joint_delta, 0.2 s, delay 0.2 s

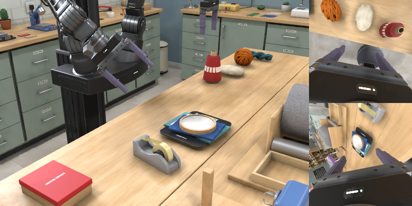R joints 58 15 28 84 22 58 9, 576 -424 210, 57 41 -71, -57 -41 -71, 110. L joints -74 20 -93 98 1 76 -18, 441 320 211, 0 0 -100, 0 -100 0, 110. Torso joints 528. Camera 1251 -1253 589, -54 74 -41, 81 59 -1

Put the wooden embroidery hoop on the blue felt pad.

done
